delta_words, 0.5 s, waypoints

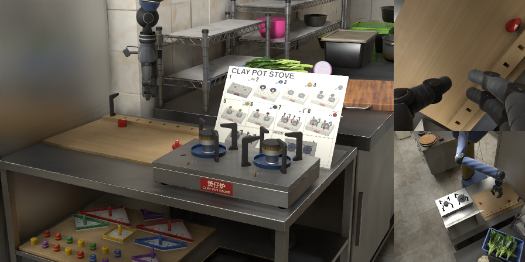R -179 494 2087, -3 100 -1, 1 1 100, 22, tips 0 -23 177, 15 22 178, -15 22 178. Base. Camera 1450, -1 29 96, 100 2 0

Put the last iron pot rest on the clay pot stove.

R left 79 down 9 away 122 tipaway 2 ccw 34 open 1t500500500i500500500m500500500 B500500500
